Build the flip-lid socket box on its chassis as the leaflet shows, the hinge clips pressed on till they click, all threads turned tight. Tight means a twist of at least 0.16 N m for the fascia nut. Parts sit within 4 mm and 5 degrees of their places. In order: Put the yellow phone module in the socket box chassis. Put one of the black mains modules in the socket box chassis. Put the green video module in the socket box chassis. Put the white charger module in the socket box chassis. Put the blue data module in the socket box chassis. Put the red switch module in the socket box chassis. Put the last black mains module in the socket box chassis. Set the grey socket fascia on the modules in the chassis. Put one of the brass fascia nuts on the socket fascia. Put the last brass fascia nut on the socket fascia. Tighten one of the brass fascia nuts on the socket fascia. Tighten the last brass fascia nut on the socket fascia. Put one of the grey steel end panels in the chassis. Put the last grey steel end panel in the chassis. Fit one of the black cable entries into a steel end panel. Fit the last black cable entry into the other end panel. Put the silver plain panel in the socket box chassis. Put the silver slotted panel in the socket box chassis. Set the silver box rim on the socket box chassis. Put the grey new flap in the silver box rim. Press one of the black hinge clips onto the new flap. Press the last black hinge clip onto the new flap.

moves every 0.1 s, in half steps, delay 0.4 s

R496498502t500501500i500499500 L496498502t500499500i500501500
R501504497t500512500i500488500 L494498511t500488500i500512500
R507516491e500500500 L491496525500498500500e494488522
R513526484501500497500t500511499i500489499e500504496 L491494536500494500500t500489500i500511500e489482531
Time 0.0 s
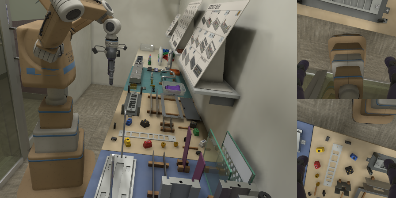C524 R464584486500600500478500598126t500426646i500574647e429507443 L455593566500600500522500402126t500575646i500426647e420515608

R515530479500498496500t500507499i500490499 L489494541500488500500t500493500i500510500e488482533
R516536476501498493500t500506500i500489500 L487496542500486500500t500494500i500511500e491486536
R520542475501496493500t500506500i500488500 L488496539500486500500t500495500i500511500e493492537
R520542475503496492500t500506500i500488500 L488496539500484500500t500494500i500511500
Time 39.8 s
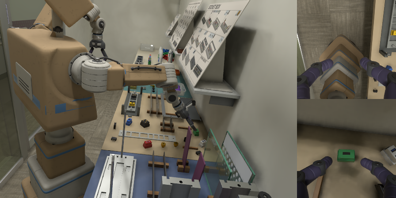C524 R583646493567575504507500400048t500468646i500532646e525563446 L433589556501600500600499498045t500531646i500469646e378506560

hold
R497496499
L498498496
hold
R499500498
R510512498
R518524497
R523526497
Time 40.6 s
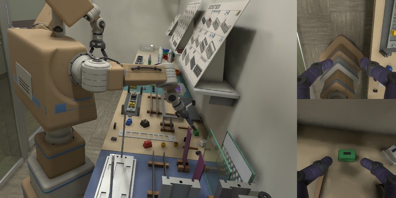C524 R583646493567574505507500400048t500468646i500532646e525563446 L433589556500600500600500498045t500531646i500469646e378506560

R521522498
R512512497
hold
hold
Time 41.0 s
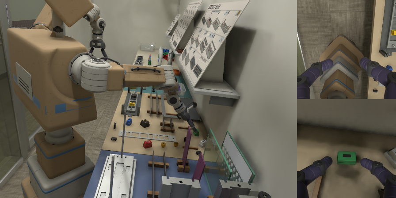C524 R586650493566575504507500400048t500468646i500532646e524566447 L433589556500600500600500498045t500531646i500469646e378506560

Rt500506500i500495500
R499496498t500512500i500488500
Rt500512500
Rt500501500i500499500
Rt500504498i500493498
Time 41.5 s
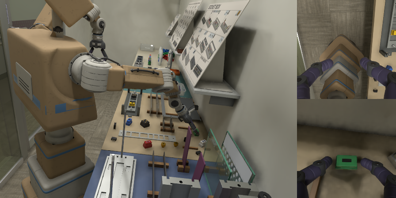C524 R588653494567575504507500400048t500468646i500532646e522569449 L433589556500600500600500498045t500531646i500469646e378506560

Rt500511496i500483494
Rt500517494i500476491
hold
Rt500516495i500477492
hold
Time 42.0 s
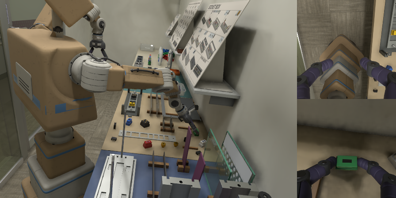C524 R589653494567574505507500400032t500476646i500525646e522569449 L433589556500600500600500498045t500531646i500469646e378506560

hold
R497480497
R492464497
R474450500500496500500
R452442504499492503500
R430434513498484505500
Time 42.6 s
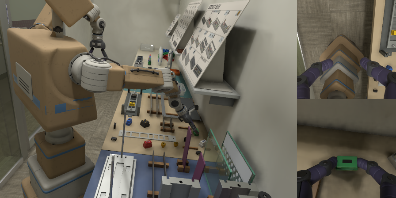C524 R589653494567575505507500400028t500478646i500523646e522569449 L433589556500600500600500498045t500531646i500469646e378506560

R418436520495474509500
R411440530494468511500
R409448537494464511500
R408456539496460510500
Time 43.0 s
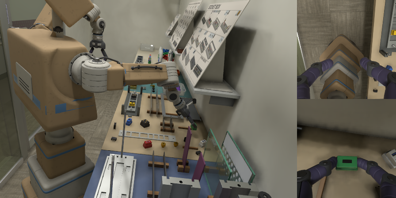C524 R582642495566575507511500401028t500478646i500523646e526561445 L433589556500600500600500498045t500531646i500469646e378506560

R408462544496458510500
R407468546497456508500
R406472551499454507500
R409478552500454506500
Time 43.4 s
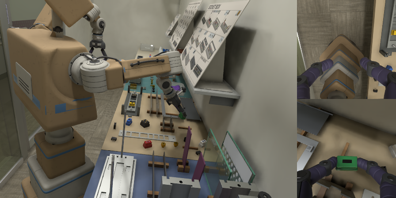C524 R563631502557579520535498406028t500478646i500523646e527549442 L433589556500600500600500498045t500531646i500469646e378506560

R408482555500452506500
R410490554502452504500
R410494556504454500500
R409500558506454500500
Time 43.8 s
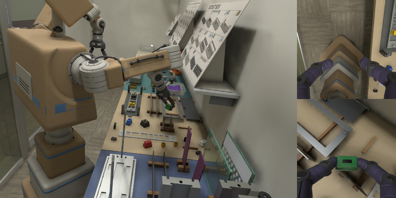C524 R544625513544582535563499422028t500478646i500523646e526543442 L433589556500600500600500498045t500531646i500469646e378506560

R409504558508454499500
R412512559508456499500
R416520558510460498500
R417532557510462498500
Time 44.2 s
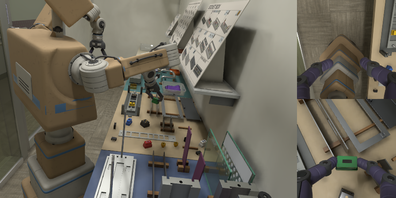C524 R525623525529582549585501448028t500478646i500523646e524542445 L433589556500600500600500498045t500531646i500469646e378506560

R424540552510466498500
R437544543510472498500
R454546531509480496500
R471544520506488498500
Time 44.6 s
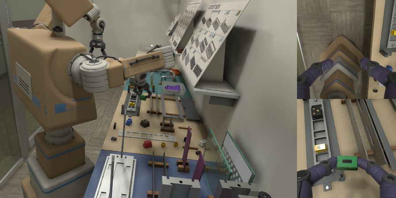C524 R506627539514579560597501476028t500478646i500523646e520546451 L433589556500600500600500498045t500531646i500469646e378506560

R483540511504494498500
R490538506
R494536502
R497522499
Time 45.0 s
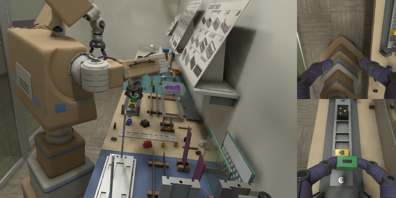C524 R494637548504575566600500494028t500478646i500523646e515555458 L433589556500600500600500498045t500531646i500469646e378506560

hold
hold
hold
hold
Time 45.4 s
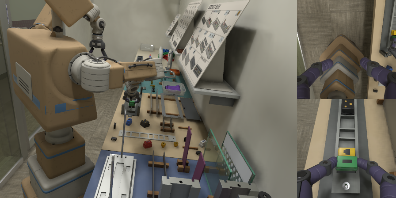C524 R492645550503575566600500496028t500478646i500523646e513562461 L433589556501600500600499498045t500531646i500469646e378506560

hold
R500498496
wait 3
R500504496503498501500
R500512494
R500514494
R498510496
R498512496
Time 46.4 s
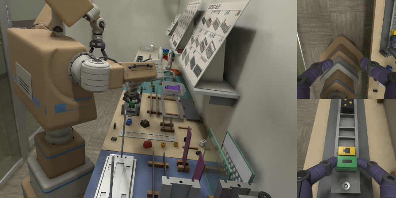C524 R492645549503575567600500496028t500478646i500523646e513563460 L433589556501600500600499498045t500531646i500469646e378506560

R499514498
R501510497
hold
hold
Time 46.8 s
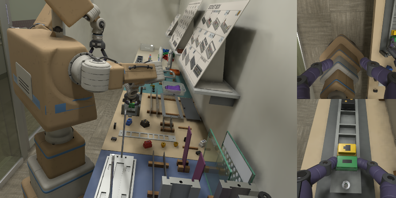C524 R492648549502574567600500497028t500478646i500523646e513565460 L433589556500600500600500498045t500531646i500469646e378506560

hold
Rt500512496i500482494
Rt500504499i500494499
Rt500499500i500501500
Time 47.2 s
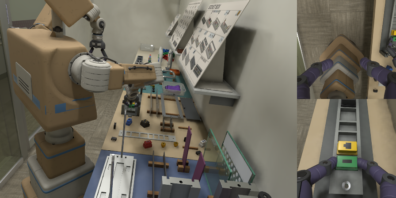C524 R492651549502574567600500497028t500478646i500523646e513567460 L433589556501600500600499498045t500531646i500469646e378506560

Rt500497500i500503500
R499498498t500495500i500505500
Rt500493500i500506500
Ri500504500
hold
R498494496
R500484494
R501472491
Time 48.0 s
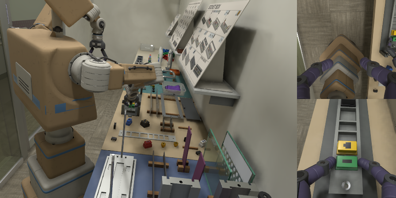C524 R492651549502574567600500497038t500473646i500528646e513567460 L433589556500600500600500498045t500531646i500469646e378506560

R501466491
R498466490
R499476492
hold
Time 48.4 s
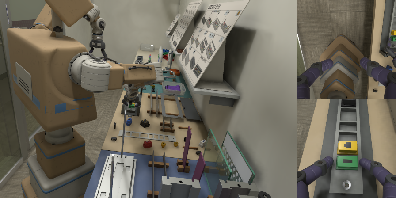C524 R492650549502574567600500497044t500469646i500530646e513566460 L433589556500600500600500498045t500531646i500469646e378506560

hold
hold
R502486495t500505500i500495500
R504474488
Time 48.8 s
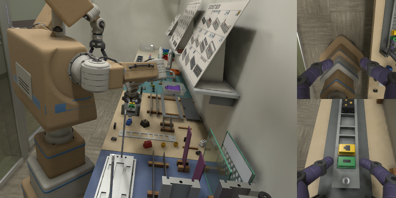C524 R492644547502574568600500496044t500469646i500530646e515562459 L433589556501600500600499498045t500531646i500469646e378506560

R508462477t500505500
R509458468i500496499
R512462465t500507498i500489497
R514468464t500502499i500497499
R514472464t500499500i500502501
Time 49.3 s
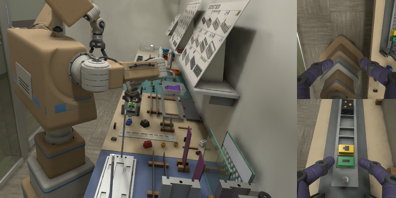C524 R493642546502574567600500497038t500473646i500527646e516560458 L433589556500600500600500498045t500531646i500469646e378506560

R513472462
R513476462
R515476462
R516480455
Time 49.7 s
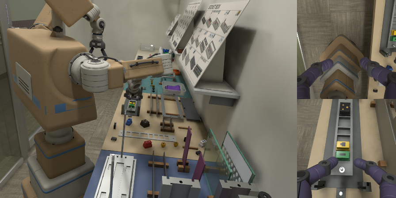C524 R495635540502574568600500496024t500478645i500519645e521554452 L433589556501600500600499498045t500531646i500469646e378507560

R516484450
R514498460
R508508473
R505508485
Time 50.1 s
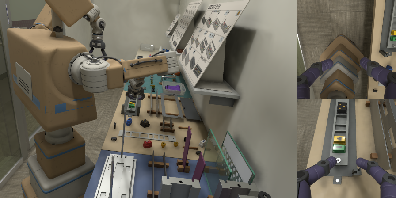C524 R498630532502574568600500496032t500475646i500524646e525550445 L433589556501600500600499498045t500531646i500469646e378507560

hold
hold
R497498499
hold
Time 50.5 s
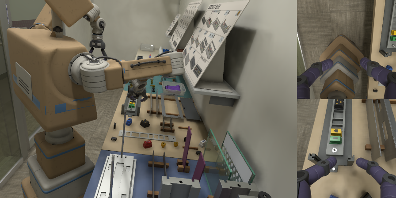C524 R501629524502574568600500497033t500475646i500524646e529549438 L433589556500600500600500498045t500531646i500469646e378507560

hold
hold
R498498501
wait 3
B499503501
